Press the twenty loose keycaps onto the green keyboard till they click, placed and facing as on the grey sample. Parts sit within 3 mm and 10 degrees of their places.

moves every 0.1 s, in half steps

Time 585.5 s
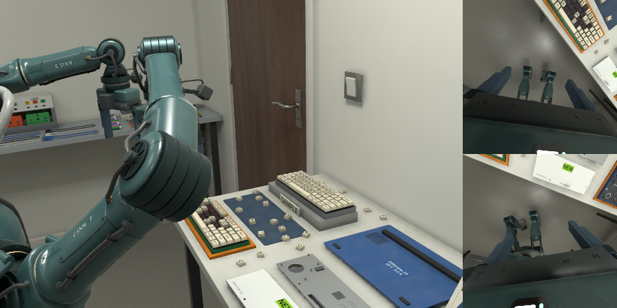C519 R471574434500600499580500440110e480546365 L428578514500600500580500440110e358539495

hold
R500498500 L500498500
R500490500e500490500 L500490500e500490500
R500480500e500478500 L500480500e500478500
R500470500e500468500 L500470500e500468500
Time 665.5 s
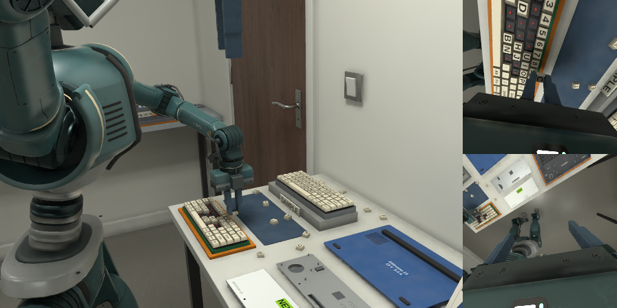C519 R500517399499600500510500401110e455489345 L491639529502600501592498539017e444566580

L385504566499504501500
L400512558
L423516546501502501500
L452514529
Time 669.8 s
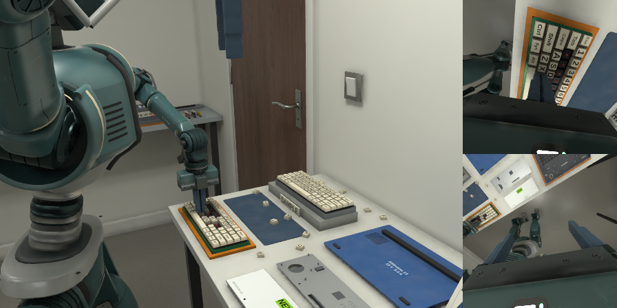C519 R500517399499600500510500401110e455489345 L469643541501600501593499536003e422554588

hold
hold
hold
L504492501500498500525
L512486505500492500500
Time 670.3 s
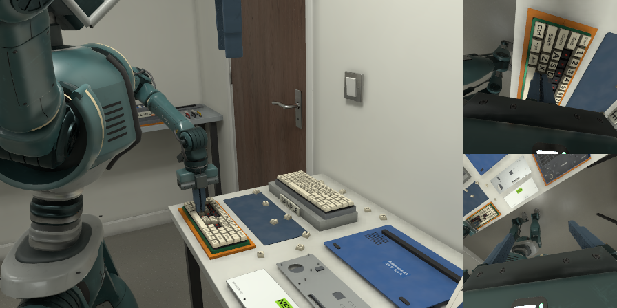C519 R500517399499600500510500401110e455489345 L469642541501600501593499537008e422553588

L542486517500468500500
L576490532500442500500
L604494544499422499500
L620500550500410500500e557528485
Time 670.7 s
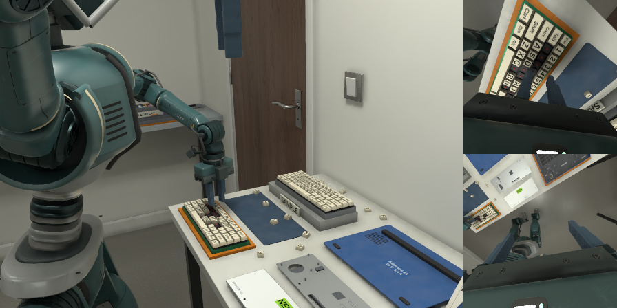C519 R500517399499600500510500401110e455489345 L481639546501600501577499563028e427556587

L624508552500406500500e570534477
L621516552501408499500
L605528545501418499500
L586534536501434499500
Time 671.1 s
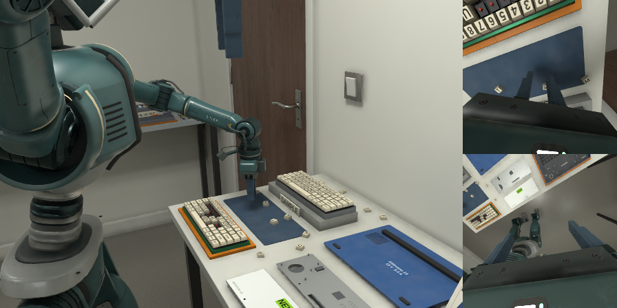C519 R500517399499600500510500401110e455489345 L510643559500600501511499599028e443564581

L556526525501458499500
L529514513501478499500
L512508505501492499500
hold
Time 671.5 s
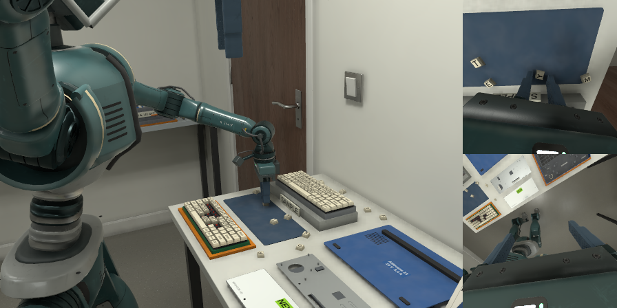C519 R500517399499600500510500401110e455489345 L518647563500600501489499599028e449568577

hold
L497500500
hold
hold
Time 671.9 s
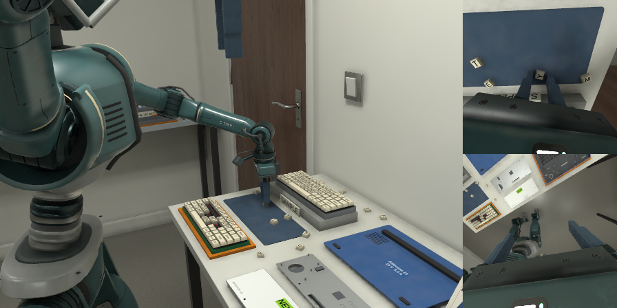C519 R500517399499600500510500401110e455489345 L518647563501600501490499599028e449568577

hold
L500510500
L499518501
L499516501
